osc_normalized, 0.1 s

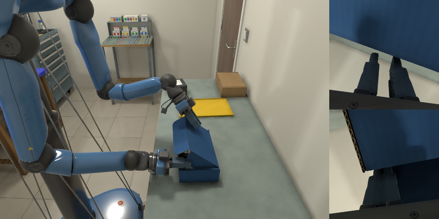R 507 -122 102, 100 1 -8, -1 100 4, 2. L 556 39 169, 56 -39 -73, 22 92 -33, 20. Base. Camera 454 -711 745, -4 83 -55, 100 3 -3

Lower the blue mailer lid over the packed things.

[0.000, 0.000, 0.000, 0.000, 0.000, 0.000, 0.99, -0.005, 0.002, -0.005, 0.000, 0.000, 0.000, 0.57, 0.000, 0.000, 0.000]
